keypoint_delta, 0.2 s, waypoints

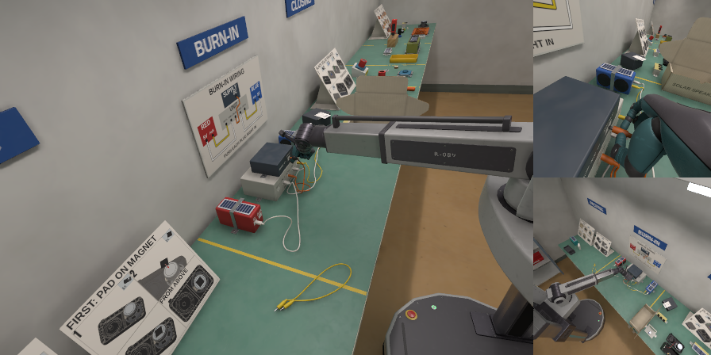R 17 678 1044, -44 89 13, 46 10 88, 0, tips 19 37 104, 20 57 104, 7 32 70, -8 28 64, -17 31 56. Base. Camera 785, -9 58 81, 99 15 0

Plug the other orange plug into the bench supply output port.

R499500500t501513492i502487491m500500500r500500499l501499501 B500500500
